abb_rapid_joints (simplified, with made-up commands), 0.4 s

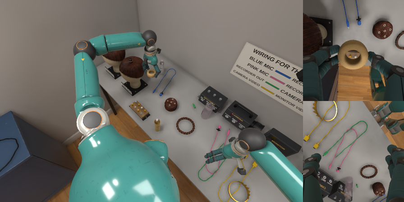R joints 84 67 -60 126 97 -94 -62, 360 -177 240, 0 0 -100, -77 64 0, 126, tips 0 -75 146, 12 74 147, -12 74 147. L joints 96 87 -85 95 -75 85 -59, 460 399 261, 0 -1 -100, 7 -100 1, 51, tips 0 35 145, 12 -33 146, -12 -33 146. Torso joints 479. Base. Camera 38 -101 948, 35 43 -84, 74 -68 -4
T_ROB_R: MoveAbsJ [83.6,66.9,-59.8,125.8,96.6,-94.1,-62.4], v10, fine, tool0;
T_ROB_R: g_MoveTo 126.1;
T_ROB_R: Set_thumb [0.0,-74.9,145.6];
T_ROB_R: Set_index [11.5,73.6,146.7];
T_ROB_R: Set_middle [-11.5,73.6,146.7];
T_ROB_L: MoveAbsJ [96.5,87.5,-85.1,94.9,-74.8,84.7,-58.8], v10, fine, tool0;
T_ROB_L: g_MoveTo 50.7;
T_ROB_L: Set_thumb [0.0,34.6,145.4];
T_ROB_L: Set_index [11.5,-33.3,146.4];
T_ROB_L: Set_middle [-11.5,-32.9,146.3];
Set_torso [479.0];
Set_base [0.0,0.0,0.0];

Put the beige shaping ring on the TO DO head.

T_ROB_R: MoveAbsJ [77.5,74.5,-59.6,126.9,93.9,-90.7,-70.1], v150, fine, tool0;
T_ROB_L: MoveAbsJ [98.8,93.6,-87.0,84.2,-73.4,89.8,-72.5], v300, fine, tool0;
T_ROB_L: g_MoveTo 36.1;
T_ROB_L: Set_thumb [0.0,25.8,144.1];
T_ROB_L: Set_index [11.5,-26.5,145.2];
T_ROB_L: Set_middle [-11.5,-26.1,145.3];
Set_base [-0.1,-0.1,0.0];
